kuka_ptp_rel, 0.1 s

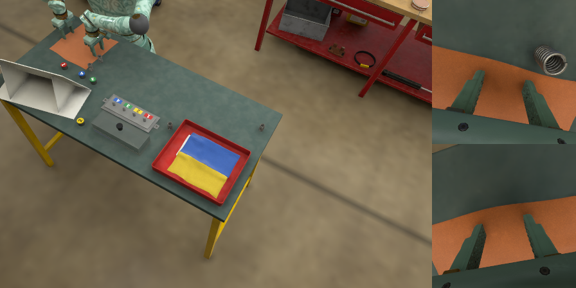R joints 107 33 -104 128 115 -94 37, 377 -106 873, -1 0 -100, -100 8 1, 52. L joints 111 33 -108 124 115 -89 23, 396 109 873, -1 0 -100, 100 -7 -1, 52. Torso joints 246. Base. Camera 1417 1201 2271, -50 -16 -85, -45 89 9

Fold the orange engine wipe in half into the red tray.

R: PTP_REL {A1 -0.42, A2 -0.07, A3 -0.18, A4 -0.04, A5 -0.60, A6 0.16, A7 0.07}
L: PTP_REL {A1 -0.41, A2 -0.04, A3 -0.15, A4 -0.02, A5 -0.58, A6 0.18, A7 0.06}
